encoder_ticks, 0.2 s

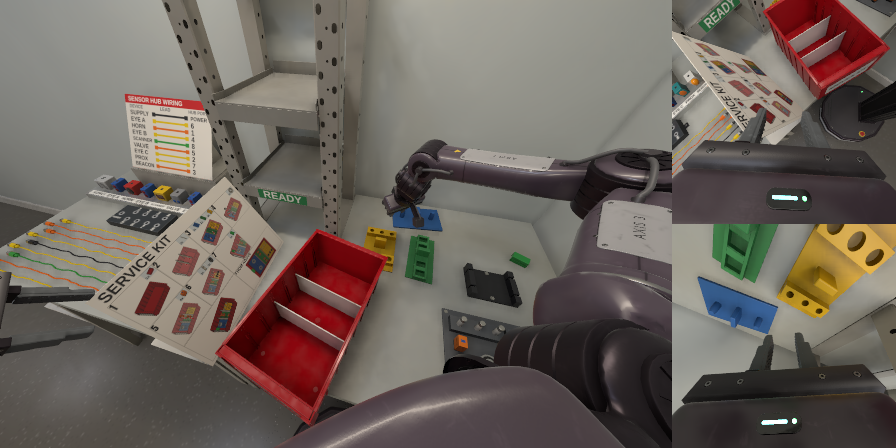R joints 108 69 -120 95 -59 -18 118, 562 -454 139, 41 -24 -88, 13 97 -20, 31. L joints 97 90 -77 121 -72 33 -138, 421 259 308, 22 -60 -77, -97 -7 -23, 50. Torso joints 791. Base. Head -24 45. Camera 129 -34 649, 64 -29 -71, -41 -91 0
3274,2839,679,3132,1377,1839,3389,31,3151,3073,1171,3422,1232,2425,479,50,791,0,0,2048,1771,2561

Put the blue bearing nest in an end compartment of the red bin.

3222,2870,687,3058,1483,1835,3378,31,3151,3072,1171,3421,1232,2425,479,50,791,0,0,2048,1773,2561
